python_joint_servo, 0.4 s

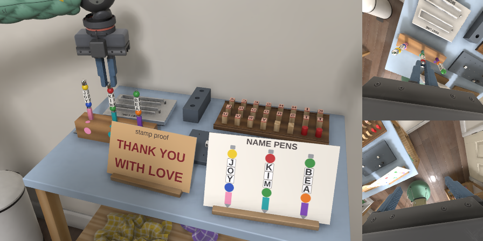R joints 121 50 -96 103 -67 102 -125, 717 -255 328, 0 0 -100, 0 -100 0, 110. L joints 118 61 -110 107 -76 91 -110, 727 385 168, 0 0 -100, 45 -90 0, 12. Torso joints 486. Camera 154 -184 553, 71 46 -54, 52 -85 -3
right.servo_j([2.104, 0.867, -1.683, 1.797, -1.172, 1.777, -2.190])
right.gripper.move(0.110)
left.servo_j([2.068, 1.073, -1.919, 1.869, -1.329, 1.589, -1.922])
left.gripper.move(0.012)
torso.move(0.486)

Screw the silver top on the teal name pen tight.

left.servo_j([2.025, 1.079, -1.867, 1.868, -1.343, 1.608, -2.738])
left.gripper.move(0.027)
